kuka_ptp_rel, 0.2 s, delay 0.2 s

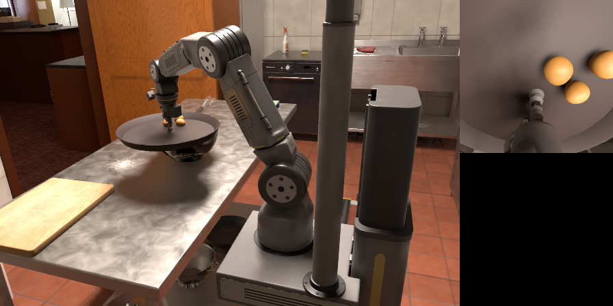R joints -3 22 -37 93 14 70 -26, 488 -214 169, 0 0 -100, -19 -98 0, 0. Torso joints 468. Base. Camera -128 840 580, 34 -86 -38, -94 -35 -5

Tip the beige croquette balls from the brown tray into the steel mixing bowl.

PTP_REL {A1 0.74, A2 0.20, A3 0.25, A4 -0.74, A5 0.71, A6 1.42, A7 -0.57}
SET_base({forward 0.0, left 0.4, turn_left 0.00})
